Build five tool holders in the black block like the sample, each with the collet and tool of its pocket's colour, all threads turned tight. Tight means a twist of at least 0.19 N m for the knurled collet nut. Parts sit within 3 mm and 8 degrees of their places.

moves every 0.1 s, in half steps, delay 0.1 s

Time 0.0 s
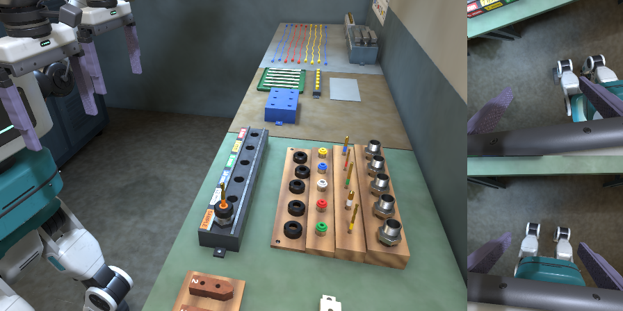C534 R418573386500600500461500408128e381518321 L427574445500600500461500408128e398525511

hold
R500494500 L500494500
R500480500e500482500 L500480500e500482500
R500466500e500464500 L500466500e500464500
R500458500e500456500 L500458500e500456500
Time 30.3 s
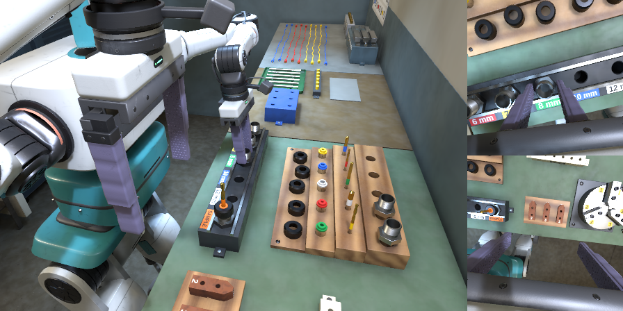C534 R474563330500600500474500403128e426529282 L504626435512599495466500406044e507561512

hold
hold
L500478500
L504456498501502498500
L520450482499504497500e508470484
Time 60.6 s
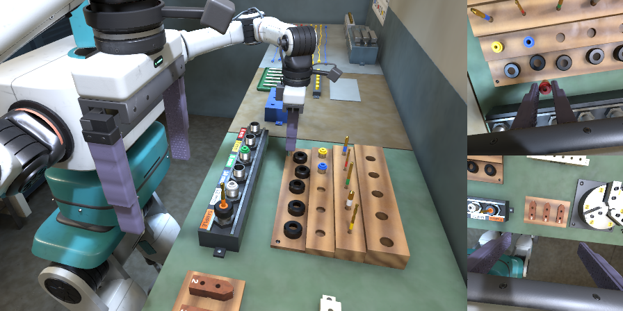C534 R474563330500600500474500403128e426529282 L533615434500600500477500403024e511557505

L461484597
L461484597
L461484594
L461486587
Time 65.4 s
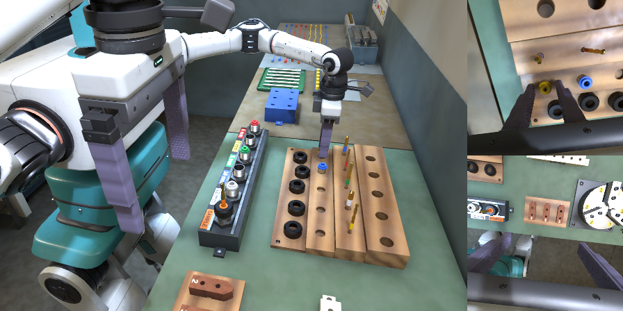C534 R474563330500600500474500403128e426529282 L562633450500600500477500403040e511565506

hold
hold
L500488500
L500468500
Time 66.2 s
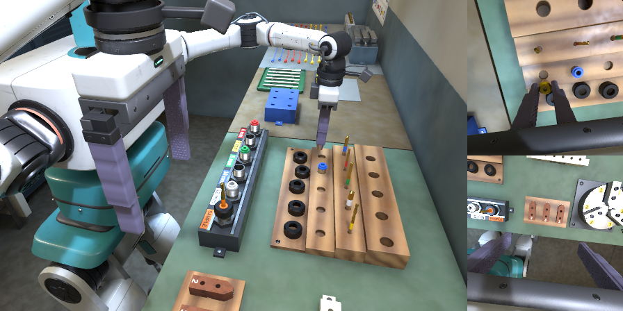C534 R474563330500600500474500403128e426529282 L557622451500600500477500403024e510561507

L406468504
L401472503
L397472503
L397472503e469484532
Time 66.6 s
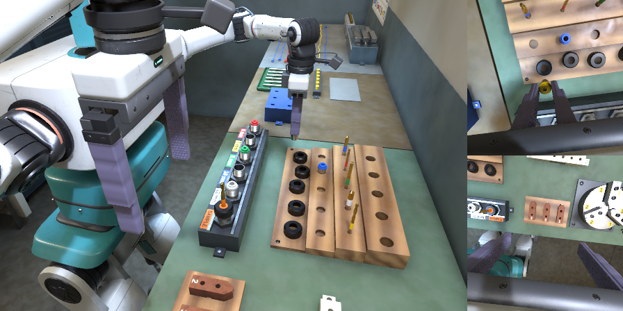C534 R474563330500600500474500403128e426529282 L537615451501600500477500403024e503559516

L398474504
L400478505
L413488507
L435506507
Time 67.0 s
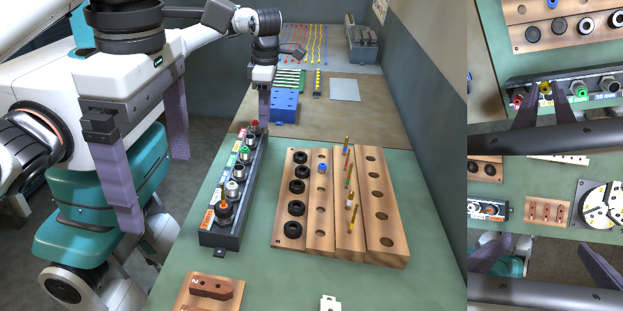C534 R474563330500600500474500403128e426529282 L516610452501600500477500403024e497557523

L459512506
hold
L496502499
hold
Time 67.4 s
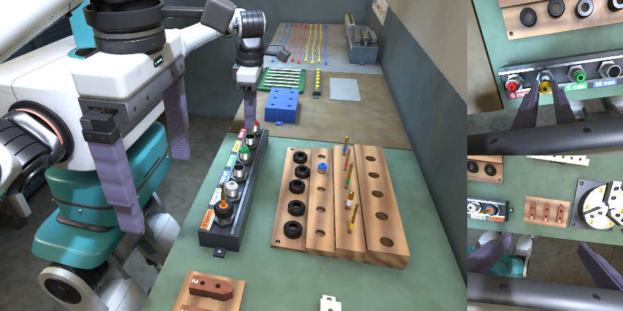C534 R474563330500600500474500403128e426529282 L508611454500600500477500403024e494557526

L500500500
L500506500
L500518500
L500528500
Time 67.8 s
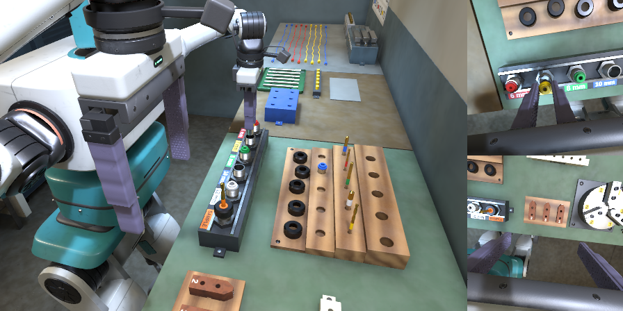C534 R474563330500600500474500403128e426529282 L508612453500600500477500403024e494558526

L502532501
L500530500
L500524500
L500516500500500500512
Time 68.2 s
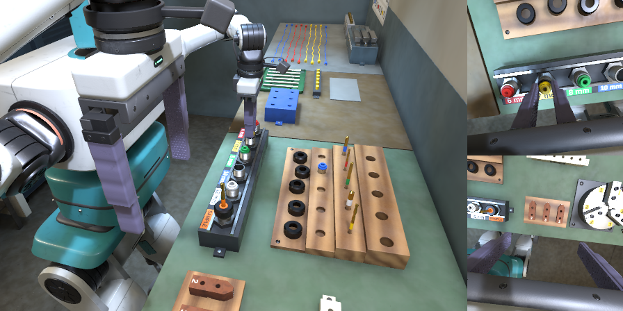C534 R474563330500600500474500403128e426529282 L508619454500600500477500403024e493560526

hold
hold
hold
hold
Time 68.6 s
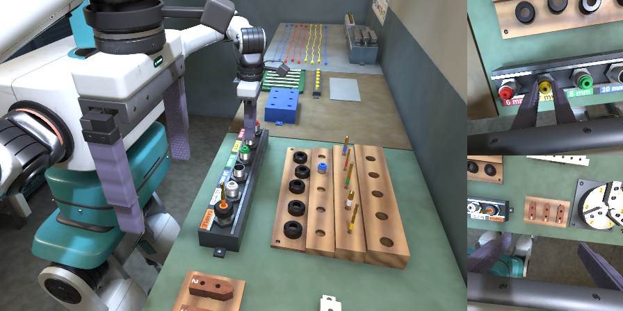C534 R474563330500600500474500403128e426529282 L508620454500600500477500403036e493561526

L500500500
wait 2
L500482500
L504466498
L521468490
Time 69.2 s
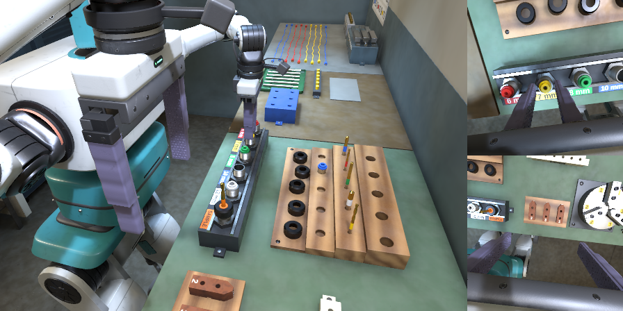C534 R474563330500600500474500403128e426529282 L508618454500600500477500403036e493560526

L541484482500500500504e523486480
L564502473
L581516465
L589522461
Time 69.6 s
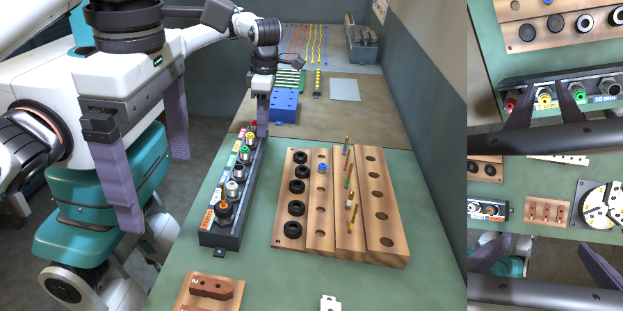C534 R474563330500600500474500403128e426529282 L519615449499600500477500403040e498558522

L590522459
L592524460
L592524460
L592522460e536500440
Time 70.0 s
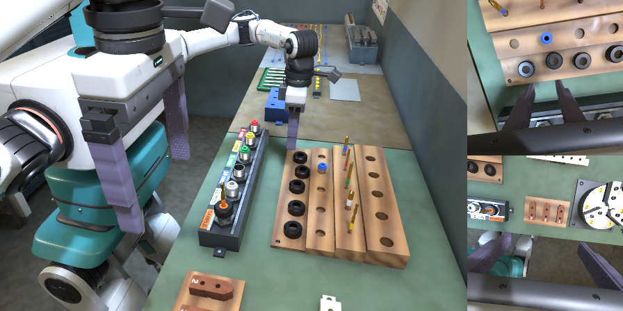C534 R474563330500600500474500403128e426529282 L539620440499600500477500403040e508560510

L586524462
L569532469
L548542479
L526544491
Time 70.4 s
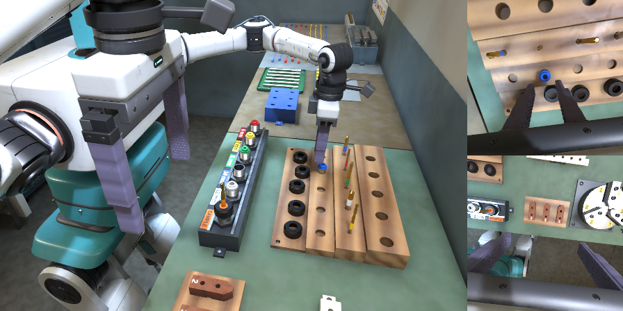C534 R474563330500600500474500403128e426529282 L555627433499600500477500403040e515561497

L509540497
L503524499
L500508500
hold
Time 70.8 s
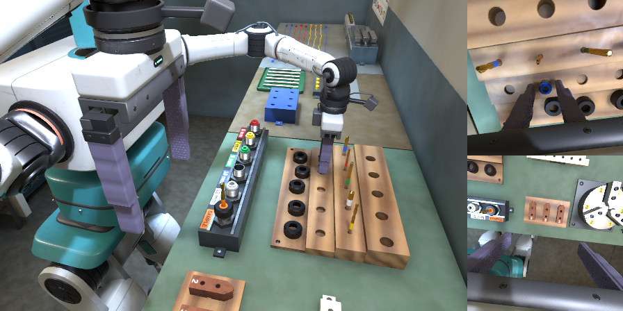C534 R474563330500600500474500403128e426529282 L557633432500600500477500403040e516564495

hold
L500500500498500499476
hold
L500500500500500500500
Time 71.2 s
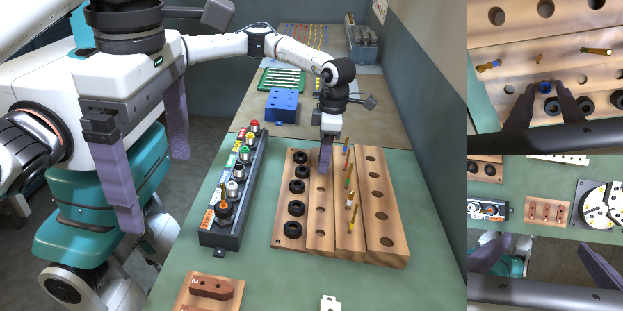C534 R474563330500600500474500403128e426529282 L557633432500600500477500403040e516565495

hold
hold
hold
L500496500
L500480500
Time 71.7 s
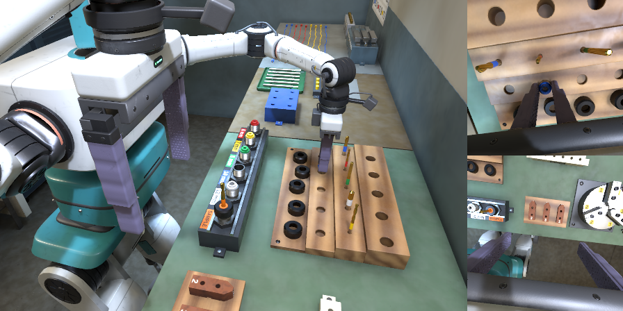C534 R474563330500600500474500403128e426529282 L557633432500600500477500403024e516565495

L498460499
L483444496
L466438489
L442452483
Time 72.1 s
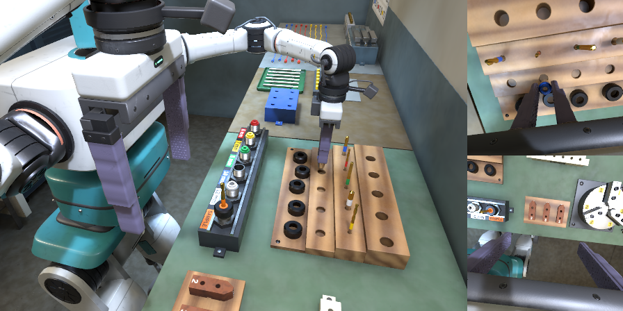C534 R474563330500600500474500403128e426529282 L555624431500600500477500403024e516562496

L423468475
L411476471
L408476469
L408476469e501480496
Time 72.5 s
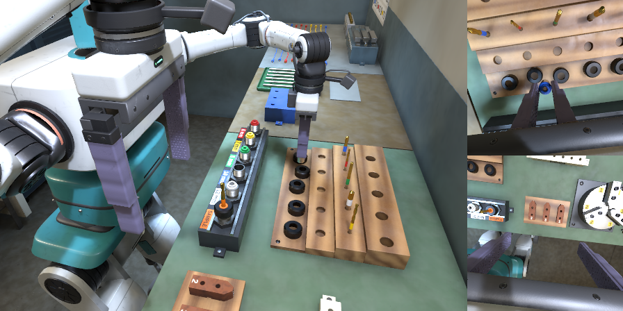C534 R474563330500600500474500403128e426529282 L535616425501600500477500403024e515557497

L408476469
L408476469
L406478471501500503500
L410480473
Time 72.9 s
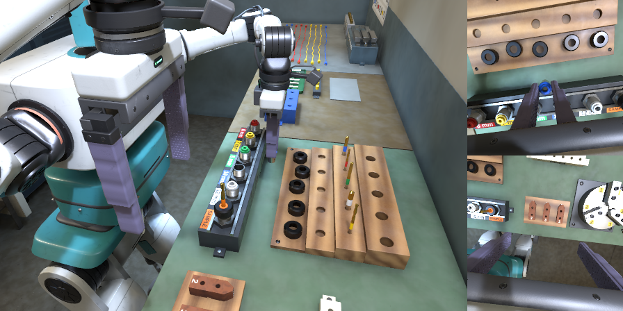C534 R474563330500600500474500403128e426529282 L518612419501600500477500403024e516554495

L418486479
L435500490
L453510502
L475510505
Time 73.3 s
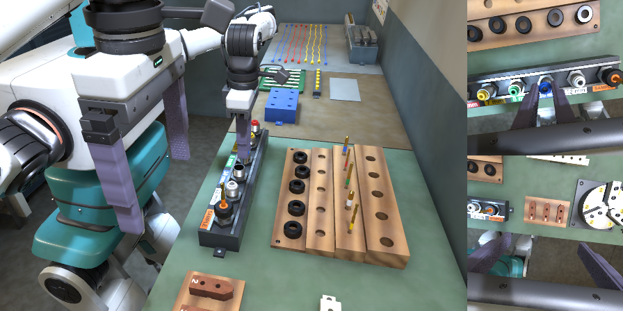C534 R474563330500600500474500403128e426529282 L502610416500600500477500403024e517551489

hold
hold
L500500500
L500502500
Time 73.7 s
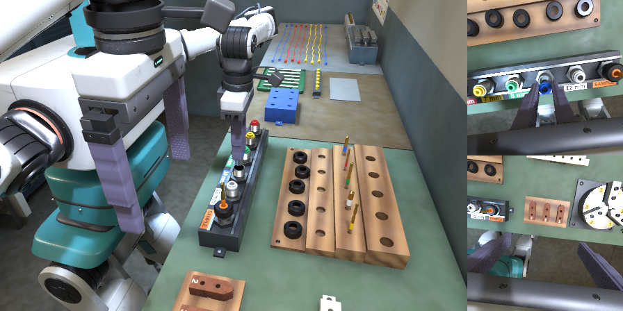C534 R474563330500600500474500403128e426529282 L500611416500600500477500403024e517552489

L500512500e500502500
L500524500e501506503
L500532500e501510503
L500534500
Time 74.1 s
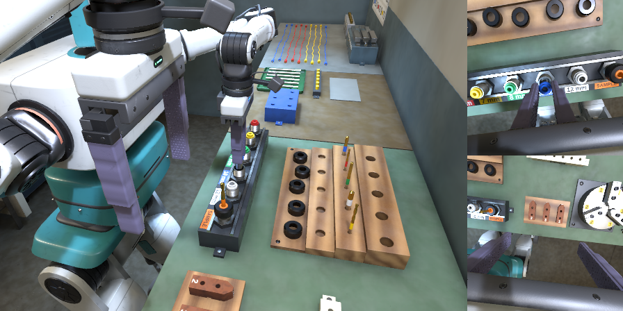C534 R474563330500600500474500403128e426529282 L500615416500600500477500403024e517552489

L500528500
L500520500500500500512
hold
L500502500
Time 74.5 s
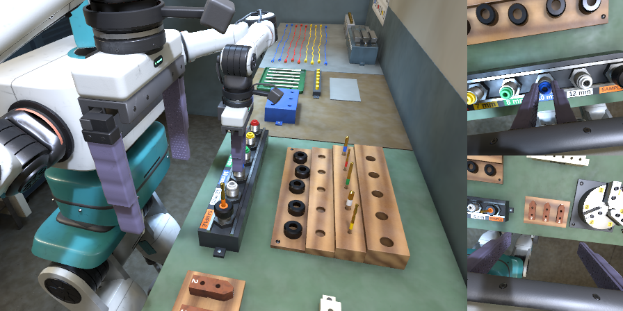C534 R474563330500600500474500403128e426529282 L500620417500600500477500403024e518555489

hold
hold
hold
L500482500
L504466498
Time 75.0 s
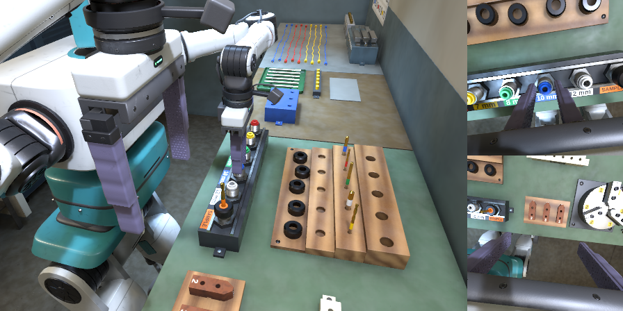C534 R474563330500600500474500403128e426529282 L500620417500600500477500403036e518556489

L520470492
L538484482500500500491
L561502474
L578518466
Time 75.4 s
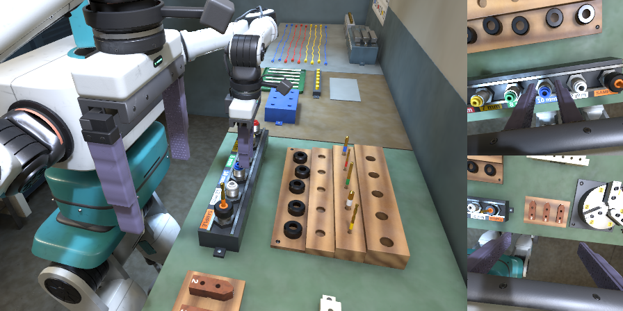C534 R474563330500600500474500403128e426529282 L508615413500600500477500403033e518554487

L588524463
L591524462
L591526462
L591526462e507506457
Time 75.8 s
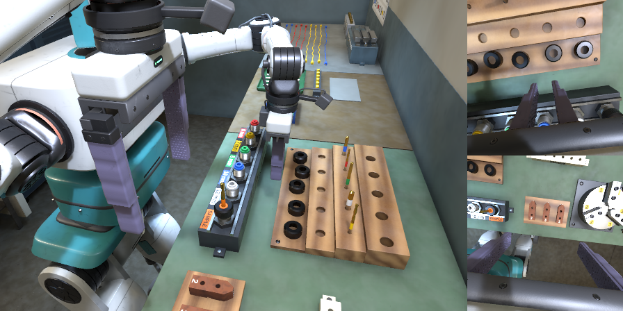C534 R474563330500600500474500403128e426529282 L524619406499600501477500403027e520557481

L592524460
L592522460
L589524464
L587524467
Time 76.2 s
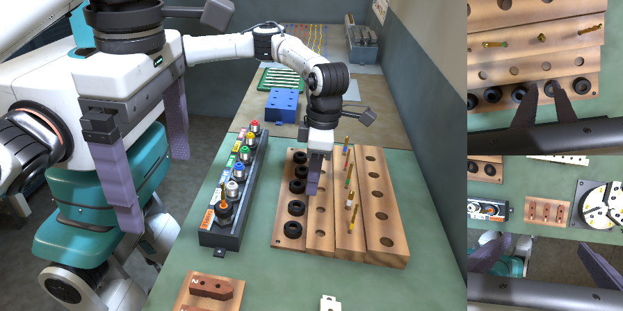C534 R474563330500600500474500403128e426529282 L544625398499600500477500403027e521559470

L573520474
L561514481
L551510486
L540508491
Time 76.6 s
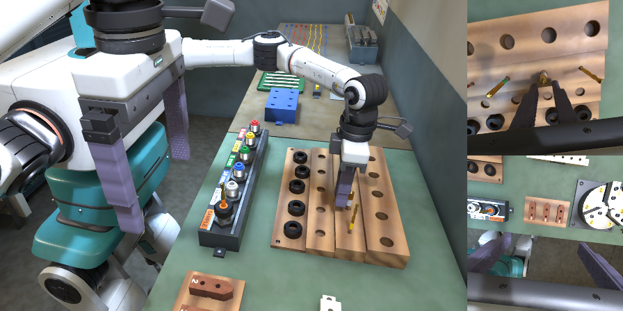C534 R474563330500600500474500403128e426529282 L559628393499600500477500403027e521561458

L523506494
hold
hold
hold
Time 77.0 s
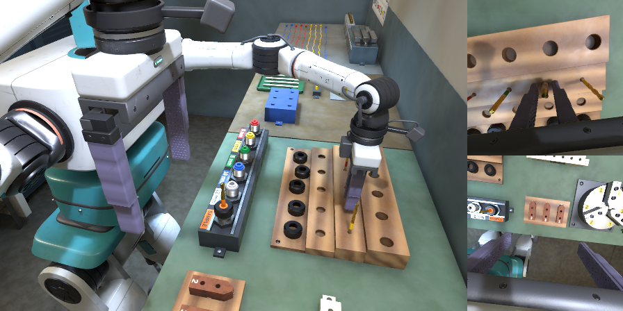C534 R474563330500600500474500403128e426529282 L563630392499600500477500403027e520562453

L500498500498500499473
hold
L500500500500500500500
L500500500
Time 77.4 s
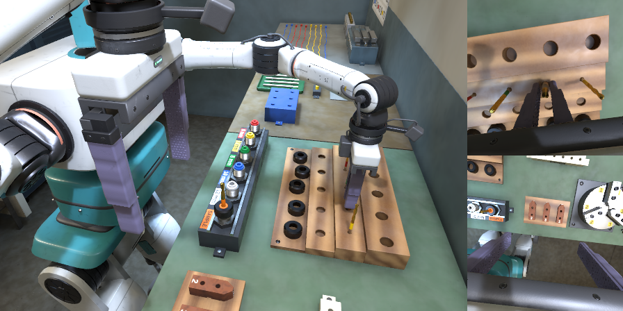C534 R474563330500600500474500403128e426529282 L563629392500600499477499403011e521562454

hold
hold
L500498500
L500480500
L500458500
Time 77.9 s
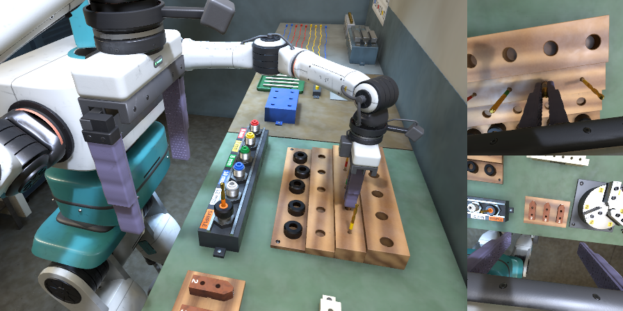C534 R474563330500600500474500403128e426529282 L563629392500600500477500403011e520562454

L494442501
L486438503
L464446507
L438458514
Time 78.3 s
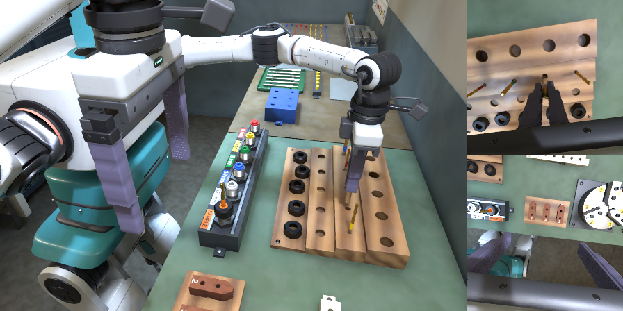C534 R474563330500600500474500403128e426529282 L561617392500600500477500403011e520557455

L419468513
L407472510
L400474505
L398474504
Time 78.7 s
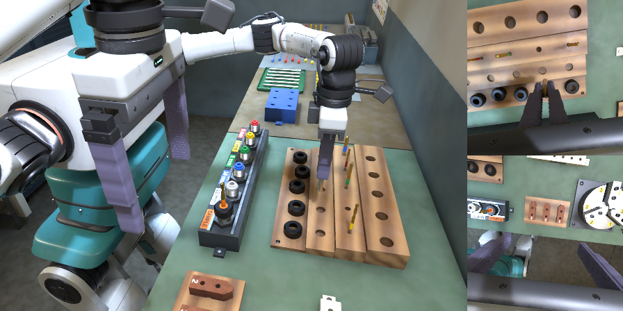C534 R474563330500600500474500403128e426529282 L543610394501600500477500403011e521553465

L398476504
L401476503
L401474503
L401476503e496476499
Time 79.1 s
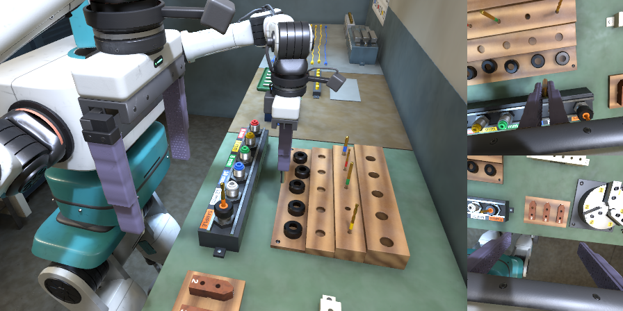C534 R474563330500600500474500403128e426529282 L521604395501600500477500403011e520550470

L400480505e495474497
L402486509501500503500
L421494510
L446500509
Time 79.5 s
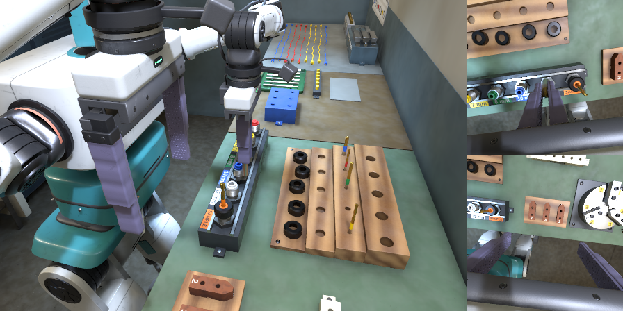C534 R474563330500600500474500403128e426529282 L500600397501600500477500403011e519545469

L472502505
L490502501
L498500499
hold
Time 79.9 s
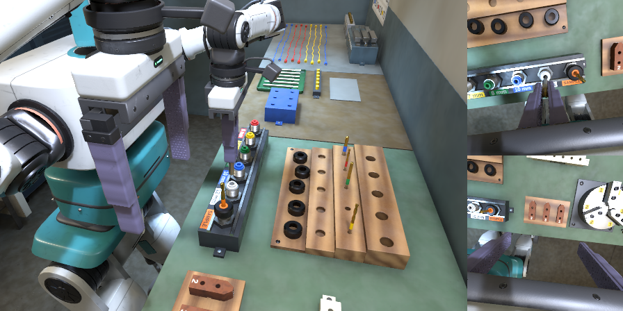C534 R474563330500600500474500403128e426529282 L495601398500600500477500403011e519544469

L500502500
L500514500
L500530500
L500538500
L500542500
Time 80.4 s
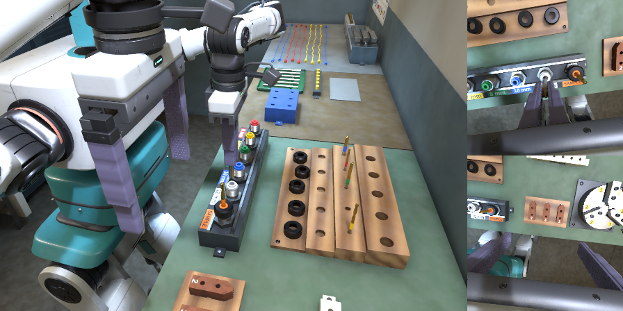C534 R474563330500600500474500403128e426529282 L495604398500600500477500403011e519546469

L500544500
L500542500
L500532500
L500524500500500500513
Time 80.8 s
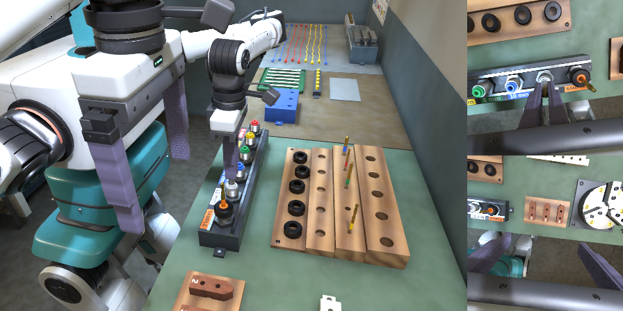C534 R474563330500600500474500403128e426529282 L495613398500600500477500403011e520551469

hold
L500504500
hold
hold
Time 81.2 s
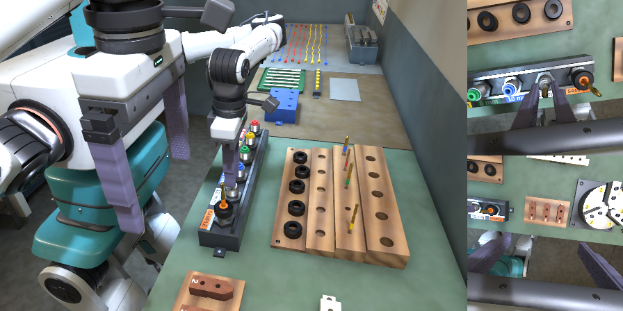C534 R474563330500600500474500403128e426529282 L495616398500600500477500403024e521553469

hold
L521496495
L544494489
L567498480e499498497
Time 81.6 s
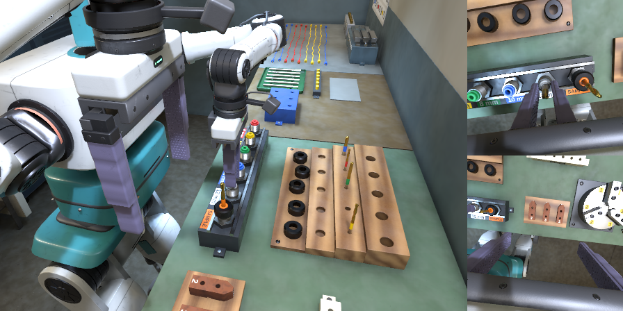C534 R474563330500600500474500403128e426529282 L497616398500600500477500403024e521553469

L582504471498500499503
L589512464499500497500
L589520461
L588526458499500497500
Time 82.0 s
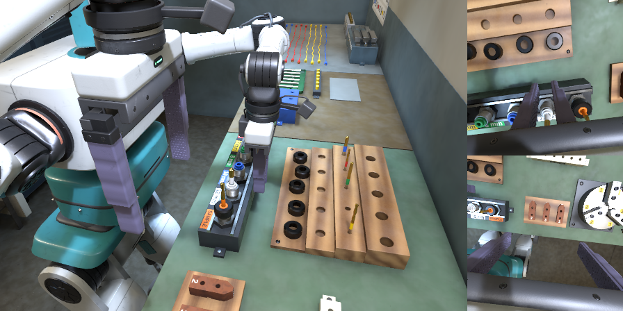C534 R474563330500600500474500403128e426529282 L513617392500600500477500403024e521554467

L588528458
L590526457
L588526458
L587526460498500496500
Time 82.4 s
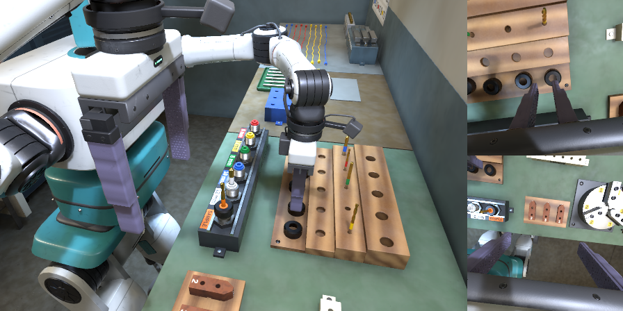C534 R474563330500600500474500403128e426529282 L533623383500600500477500403027e521558457

L585524463
L572518471
L559514480499500497500
L548512486
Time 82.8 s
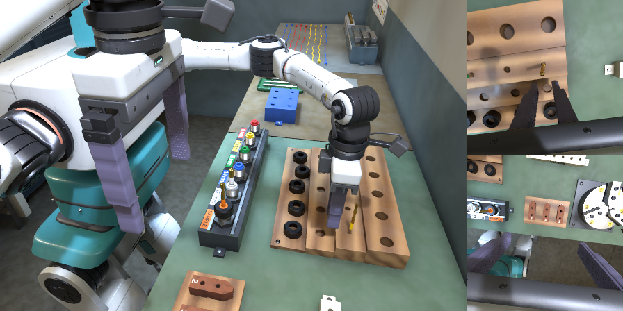C534 R474563330500600500474500403128e426529282 L550627375500600500477500403027e518561444

L538508490
L522504493
L508502496
hold
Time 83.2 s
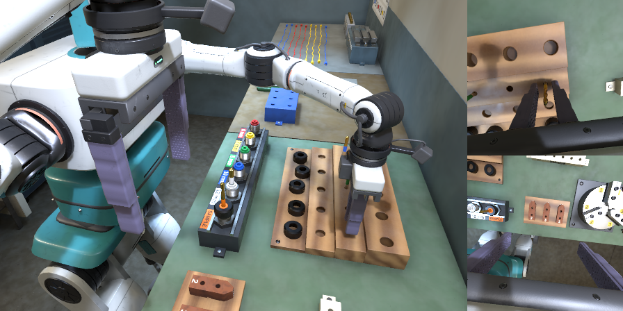C534 R474563330500600500474500403128e426529282 L558629373501600499477500403027e515562436

hold
L500500500500500500473
hold
hold
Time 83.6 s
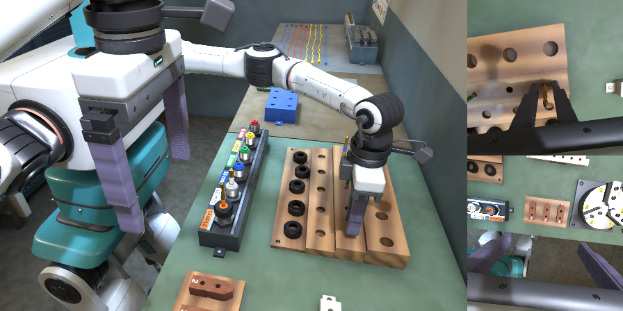C534 R474563330500600500474500403128e426529282 L559629373501600499477500403025e515562435

hold
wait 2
L500496500
L500476500
L498454499
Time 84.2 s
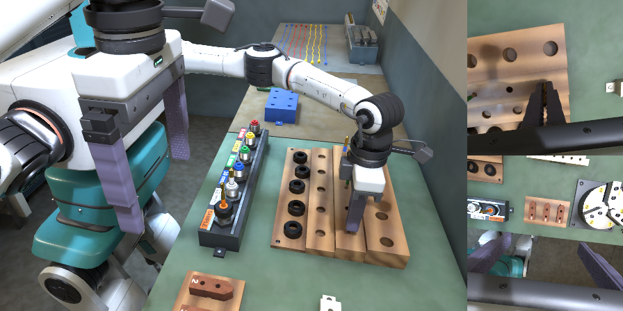C534 R474563330500600500474500403128e426529282 L559629373501600499477500403006e515561435

L492440502
L481436507
L458446520
L438460535
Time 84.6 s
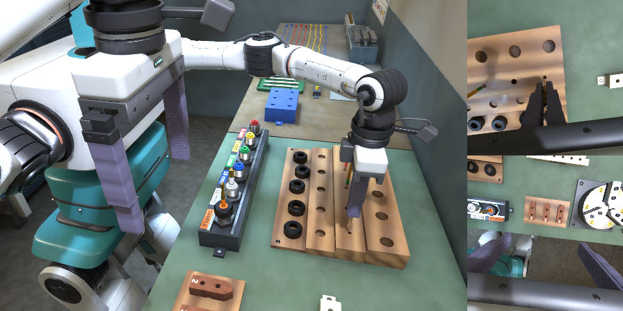C534 R474563330500600500474500403128e426529282 L557617374502600499477500403006e515556437

L440472561
L450480585
L456484598
L455484602
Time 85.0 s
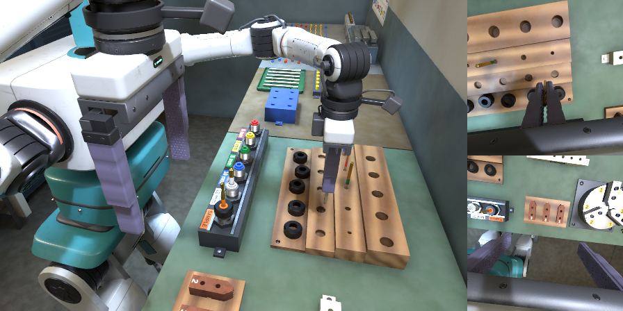C534 R474563330500600500474500403128e426529282 L545610386503600499477500403006e520552458

L455484602
L458484602e485490601
L458484602
L457484604
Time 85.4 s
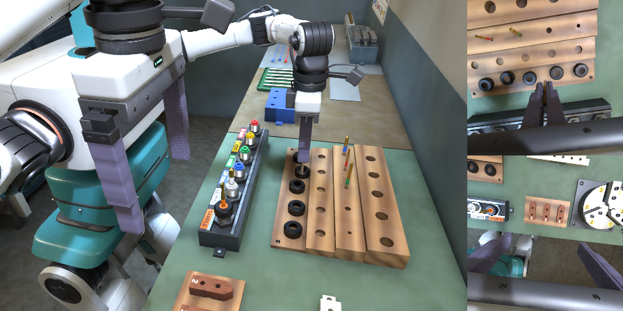C534 R474563330500600500474500403128e426529282 L534606411502600499477499403006e518550487

L457484604
L458484602
L458484602
L456484601
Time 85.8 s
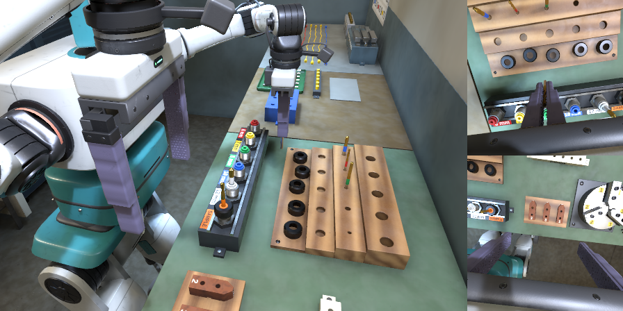C534 R474563330500600500474500403128e426529282 L526603430502600499477499403006e511551503

L451486595
L444490580
L443496553e452504550
L449502529e468500529
